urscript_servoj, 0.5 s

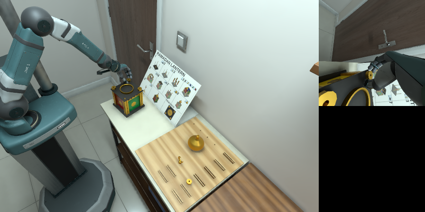R joints -90 34 113 -10 -37, 71 581 162, 36 19 -91, -47 88 0, 33, tips 15 23 124, 24 71 125, 6 71 125. Torso joints 738. Base. Camera 826 -14 943, -43 52 -73, 75 66 3
servoj([-1.5654, 0.5892, 1.9667, -0.1700, -0.6390])
rq_move(168)
set_thumb([0.015, 0.023, 0.124])
set_index([0.024, 0.071, 0.125])
set_middle([0.006, 0.071, 0.125])
set_torso([0.738])
set_base([0.000, 0.000, 0.0000])

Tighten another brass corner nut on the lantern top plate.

servoj([-1.5655, 0.5896, 1.9665, -0.1700, -0.6376])
rq_move(203)
set_thumb([0.015, 0.026, 0.124])
set_index([0.024, 0.063, 0.125])
set_middle([0.006, 0.060, 0.125])
set_base([0.000, 0.000, -0.0003])
